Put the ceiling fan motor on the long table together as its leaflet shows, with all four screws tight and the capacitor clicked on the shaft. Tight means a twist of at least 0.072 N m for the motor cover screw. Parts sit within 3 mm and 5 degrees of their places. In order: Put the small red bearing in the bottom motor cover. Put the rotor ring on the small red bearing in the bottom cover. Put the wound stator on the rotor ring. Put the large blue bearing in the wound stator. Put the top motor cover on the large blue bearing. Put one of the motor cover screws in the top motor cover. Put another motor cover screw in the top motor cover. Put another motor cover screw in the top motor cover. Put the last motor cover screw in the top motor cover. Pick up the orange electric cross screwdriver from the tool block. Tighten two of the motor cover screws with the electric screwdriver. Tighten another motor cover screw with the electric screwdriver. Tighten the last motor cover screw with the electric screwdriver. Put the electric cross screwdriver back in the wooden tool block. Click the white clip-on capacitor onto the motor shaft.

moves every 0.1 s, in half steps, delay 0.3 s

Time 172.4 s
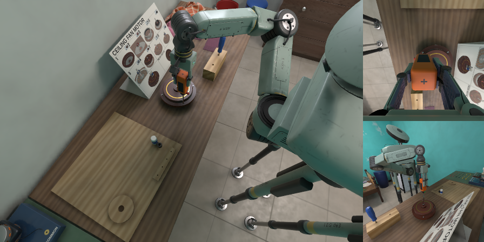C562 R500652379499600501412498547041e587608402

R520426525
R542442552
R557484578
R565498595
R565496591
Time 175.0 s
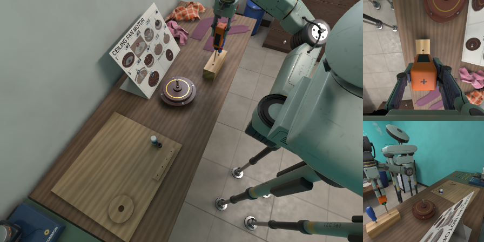C562 R544641442498600500412498548041e615612394

R502540500
R500550500
R500566500
R500554500
R500530498
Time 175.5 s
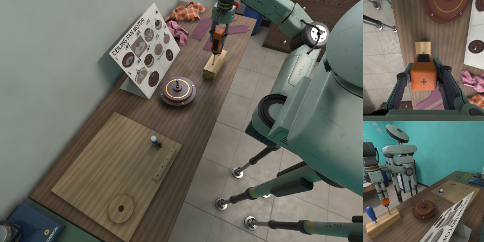C562 R543650439499600500412499548042e617617395

R500518500
R500510500
hold
hold
hold
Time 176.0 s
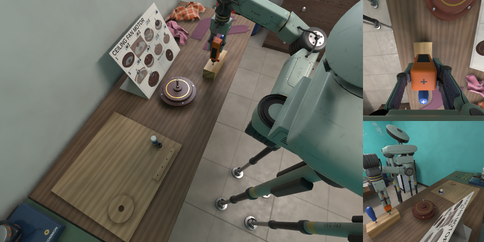C562 R542660440499600499412500548041e619621396

hold
R500500500500500500518
hold
hold
R500500500
hold
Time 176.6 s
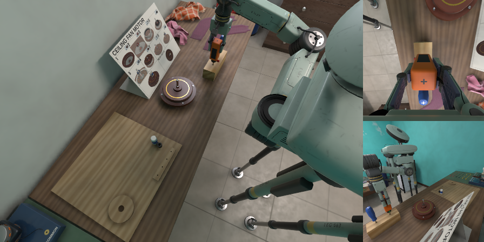C562 R542660440499600499412499548046e619621396

hold
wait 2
R500470500
R500436500500498500500
R500416500504496499500
R495416497506492499500
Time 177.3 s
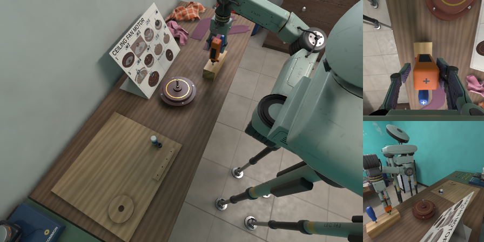C562 R543659440499600499412500548060e618620396

R473442484514484500500
R449476469522476501500
R435502461524472500500
R429512458525472502500
R429516458523472505500
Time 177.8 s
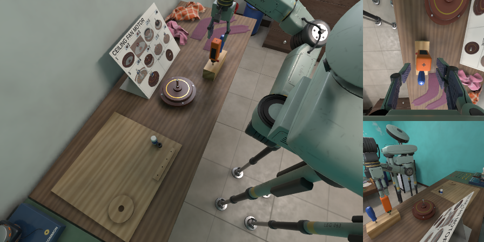C562 R539641437499600507408496540060e615612394

R431516458523472507500
R433514460523472507500
R437514461524472508500
R435514459522472511500
R435514459522472513500
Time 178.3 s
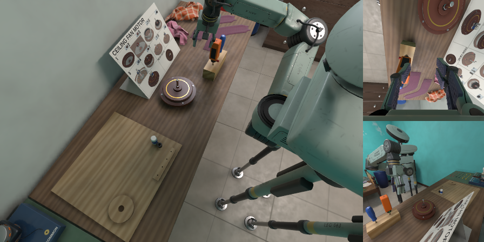C562 R520644426491596528402487513060e611612396

R437514459520472513500
R438516455520472513500
R440516451521472515500
R441516446519470517500
R444518440517470518500
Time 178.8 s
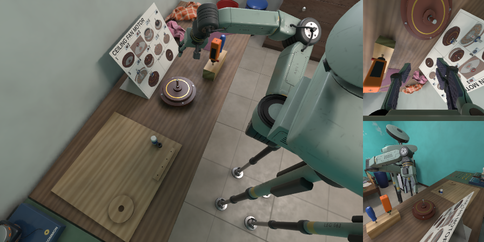C562 R503648415473586543404478484060e607614399

R443518432515472516500
R445520421507472509500
R448522413498472500500
R456524412492472489500
R464522412489472481500
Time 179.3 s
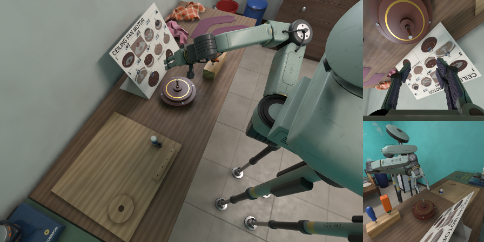C562 R489652401452575546414470458060e604617402

R472520413488472478500
R481518418488472478500
R485518419488472478500
R487518417488470478500
R491518416490470477500
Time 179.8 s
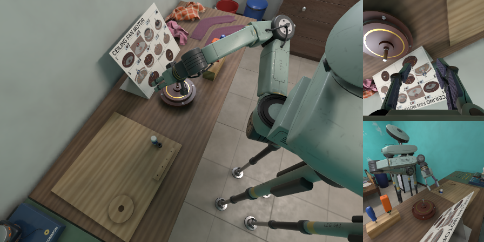C562 R478658377450582528425476439060e587615405

R493518416492472477500e417512501
R495518416494472475500e403526501
R493520414496470474500e402520495
R493518414496472476500
R493518414498472476500
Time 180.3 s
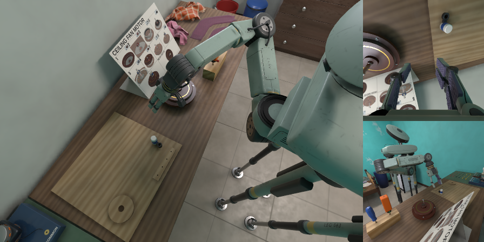C562 R475663356464593510439484423060e568614405

R495526418498472474500
R494536424498472476500
R496554450501474478500
R499566478501478482500
R501560494500486488500
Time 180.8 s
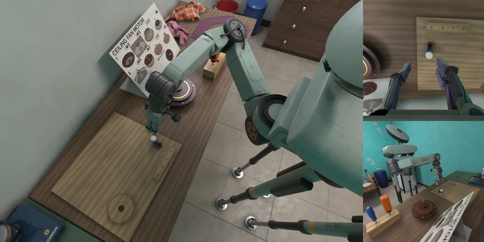C562 R474668333485599501458494409060e542616400

R502544498
R500524500500498500500
R500510500500498500500
hold
hold
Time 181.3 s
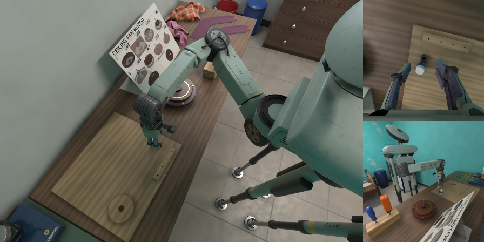C562 R473683326500600500473500404060e530622397

hold
R502520500500504500476
R502542498500506500500
R502554498500504500500
R502552500500502500500
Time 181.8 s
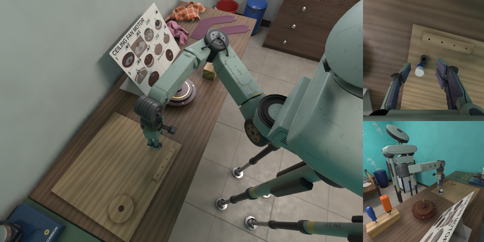C562 R473684326500600500474500403060e530623397

R500546500
R500538500
R500522500
R500506500
hold
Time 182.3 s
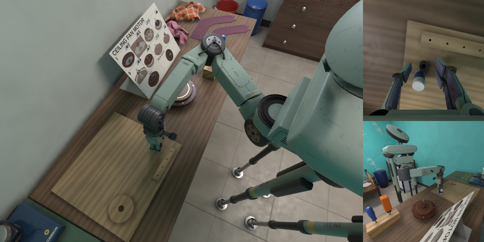C562 R474698326500600500471500404052e528628397

hold
hold
hold
R500500500500500500464
hold
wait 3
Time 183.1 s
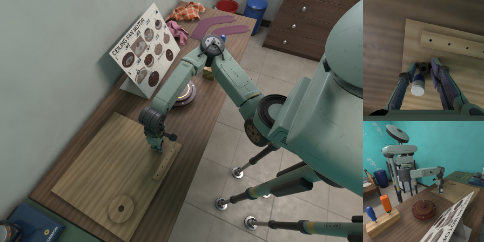C562 R474700326500600500471500404035e528629397

hold
hold
hold
hold
hold
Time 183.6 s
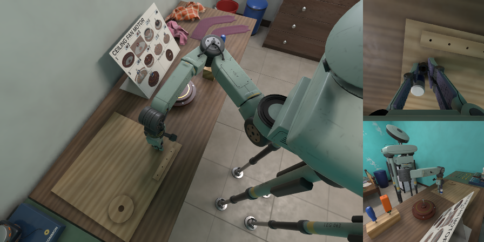C562 R474700326500600500471500404020e528629397

R501466504500508500500
R504432512500516500500
R510422539500526500500
R518434566500534500500
R520444580500538500500
R521446582500538500500
R520448578500538498500
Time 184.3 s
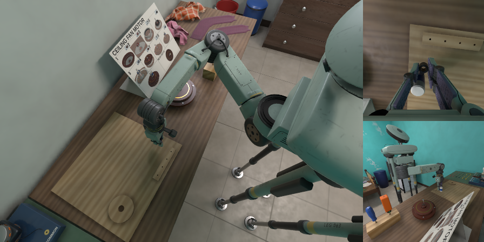C562 R475687331500600500458500409020e537622400

R522450580500540498500
R523454585502538498500
R524456591502536500500
R525464593502538500500
R525472593500538500500
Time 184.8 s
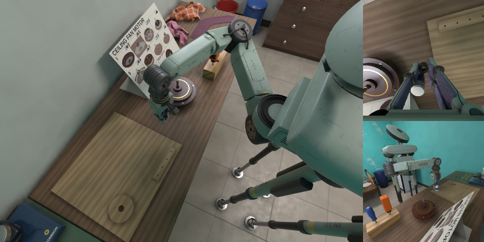C562 R481673353500600499428499430020e557617405

R524480587500538500500
R520488576500536500500e546488497
R519494572502538498500
R519496572502538500500
R519498570502538500500
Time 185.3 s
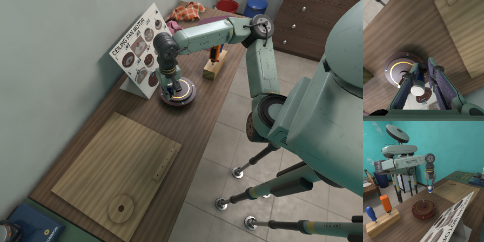C562 R487665377499600499409499459020e574615406

R519498572500538500500
R519498572500536500500
R518500566502530500500
R511512543502520500500
R505522521502512500500
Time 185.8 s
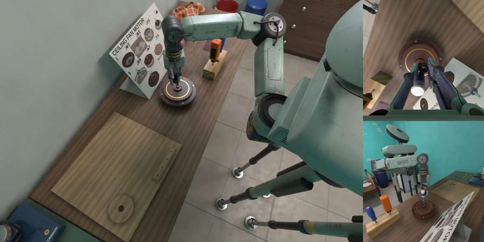C562 R493664396500600499400500493020e583614405

R501520506
R500510500
hold
hold
R500500500
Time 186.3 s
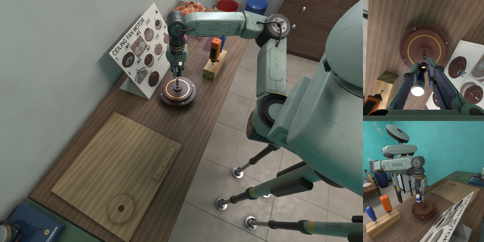C562 R495667404500600500400500507020e585615405

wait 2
R498508488500502500500
R495514479500504498500
R495516483
R496516490
R500516498
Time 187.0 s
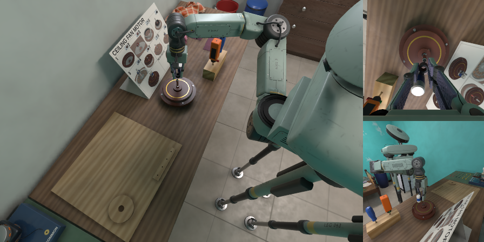C562 R494669403500600500400500508020e585615405

R500516500
R500524500
R500530500
R500532500
R502530500
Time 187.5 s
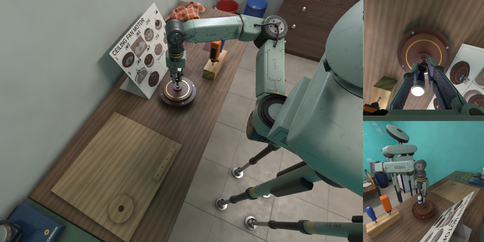C562 R494673401501600500400501509020e584617406

R502520500
hold
hold
R500502502
hold
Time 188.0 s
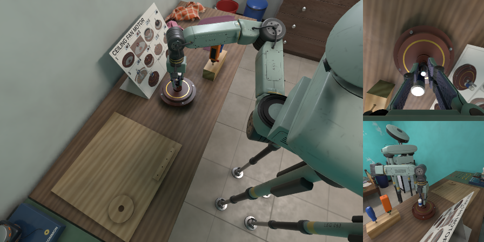C562 R494680401500600500400500509020e584620407

R500506500
R500512500
R502516502
R502518502
R502522502
R500524500
hold
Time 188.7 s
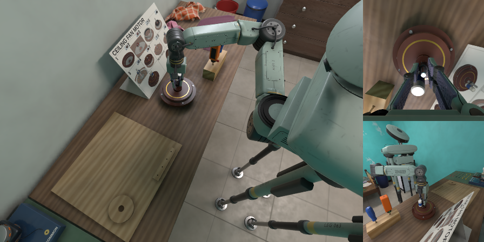C562 R494681401500600500400500509020e584621407

hold
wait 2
R502504500
R502498500
R502496500
hold
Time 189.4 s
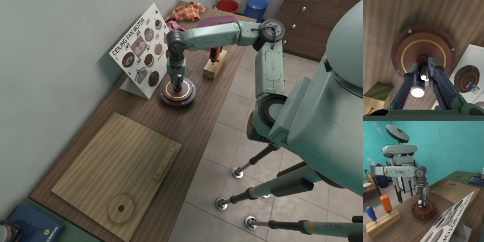C562 R494683401500600501400500509020e584621408

hold
R500496500500504500500
R500496500500508500500
R500496500500508500500
hold
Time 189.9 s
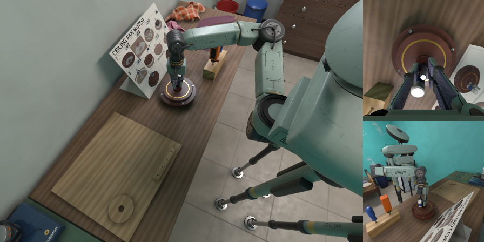C562 R494683401500600500400500509020e584621408

hold
hold
hold
R500500500
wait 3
R500500500500500500514
R500500500500500500512
hold
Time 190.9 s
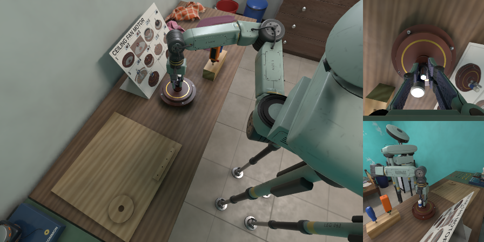C562 R494683401500600500401500513020e584621407

hold
hold
hold
hold
hold
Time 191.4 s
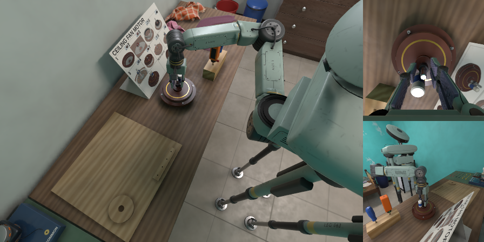C562 R494683401500600500401500513032e584621407

R502470500
R502440500
R500422500
R500420500503500504500
R498426500510500513500
R496432501518498524500e537490490
R495446493518498528500e538514498
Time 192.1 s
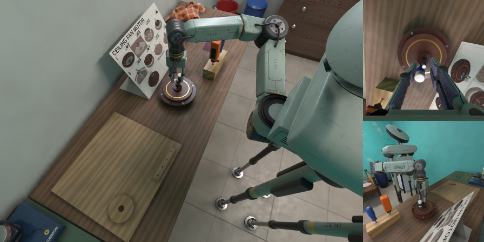C562 R494668401499600501401499513032e584615405

R492456485519500529500e536516498
R486468476518500528500
R481476469518500528500
R478482463519500529500
R477484457519500529500
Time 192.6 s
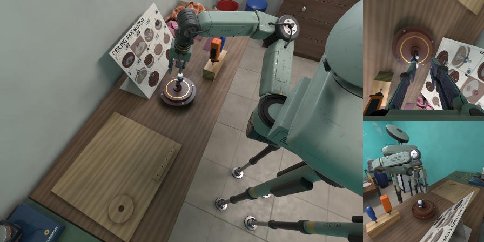C562 R492655399478596516404476511032e592615404

R477484455517498530500
R477482455517498530500
R479484457514498528500
R479486459512500522500
R483490468507500517500
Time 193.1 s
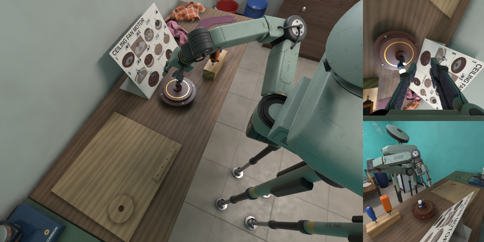C562 R486650388453583531413450504032e598614402

R488492476506498511500
R494494487
R497498494500500502500
R500500500
hold
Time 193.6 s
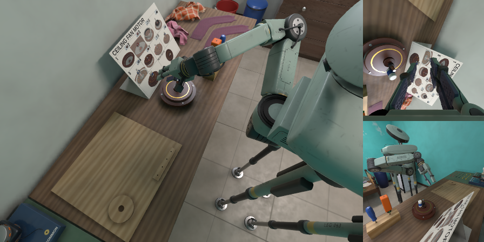C562 R482647379440571538423436498032e597612402

hold
hold
hold
hold
hold
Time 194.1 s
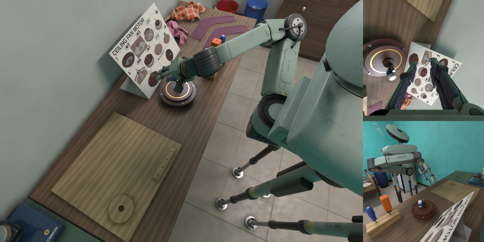C562 R482646379440571538423436498032e596612402

hold
hold
hold
hold
hold
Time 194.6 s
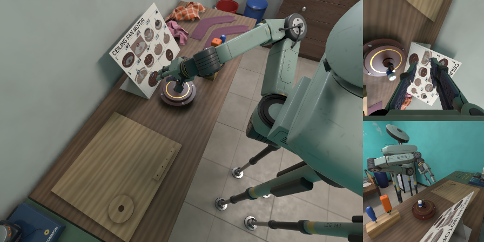C562 R482646379440571538423436498032e597612402

done
